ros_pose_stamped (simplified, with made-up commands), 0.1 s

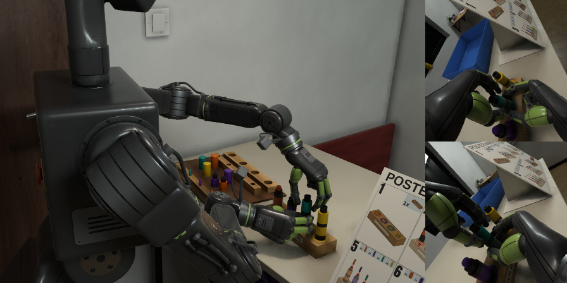R 525 86 822, 94 21 -28, 22 -98 0, 17, tips 15 30 124, 24 62 125, 7 62 125, -10 43 56, -22 41 51. L 530 88 865, 0 0 -100, -59 80 0, 31, tips 15 -24 125, 24 -69 125, 6 -70 125, -10 -40 63, -21 -39 58. Base. Camera -63 -747 1405, 35 87 -36, 93 -37 2
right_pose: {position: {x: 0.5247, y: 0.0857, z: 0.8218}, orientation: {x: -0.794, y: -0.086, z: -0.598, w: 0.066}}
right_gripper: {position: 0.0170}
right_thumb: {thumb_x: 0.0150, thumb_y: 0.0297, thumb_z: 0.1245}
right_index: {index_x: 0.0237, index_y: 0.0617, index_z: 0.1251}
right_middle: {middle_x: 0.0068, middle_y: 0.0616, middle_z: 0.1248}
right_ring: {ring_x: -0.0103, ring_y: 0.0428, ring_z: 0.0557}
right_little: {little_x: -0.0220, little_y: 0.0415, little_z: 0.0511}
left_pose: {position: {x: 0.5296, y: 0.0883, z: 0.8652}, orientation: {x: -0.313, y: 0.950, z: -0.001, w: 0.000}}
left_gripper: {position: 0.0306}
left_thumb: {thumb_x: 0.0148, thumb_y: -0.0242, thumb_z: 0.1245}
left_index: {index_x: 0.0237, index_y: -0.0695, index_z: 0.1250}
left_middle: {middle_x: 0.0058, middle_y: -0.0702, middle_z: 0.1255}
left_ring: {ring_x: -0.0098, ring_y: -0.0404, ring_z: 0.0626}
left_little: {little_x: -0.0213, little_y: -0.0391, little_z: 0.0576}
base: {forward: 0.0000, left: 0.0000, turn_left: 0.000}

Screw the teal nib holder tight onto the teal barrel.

right_pose: {position: {x: 0.5247, y: 0.0856, z: 0.8219}, orientation: {x: -0.794, y: -0.086, z: -0.598, w: 0.066}}
right_gripper: {position: 0.0024}
right_thumb: {thumb_x: 0.0172, thumb_y: 0.0597, thumb_z: 0.1125}
right_index: {index_x: 0.0215, index_y: 0.0478, index_z: 0.1201}
right_middle: {middle_x: 0.0054, middle_y: 0.0450, middle_z: 0.1165}
right_ring: {ring_x: -0.0106, ring_y: 0.0423, ring_z: 0.0562}
right_little: {little_x: -0.0214, little_y: 0.0417, little_z: 0.0519}
left_pose: {position: {x: 0.5293, y: 0.0873, z: 0.8651}, orientation: {x: -0.493, y: 0.870, z: -0.001, w: 0.000}}
left_gripper: {position: 0.0304}
left_thumb: {thumb_x: 0.0146, thumb_y: -0.0241, thumb_z: 0.1245}
left_index: {index_x: 0.0237, index_y: -0.0698, index_z: 0.1250}
left_middle: {middle_x: 0.0058, middle_y: -0.0711, middle_z: 0.1256}
left_ring: {ring_x: -0.0099, ring_y: -0.0405, ring_z: 0.0638}
left_little: {little_x: -0.0213, little_y: -0.0391, little_z: 0.0596}
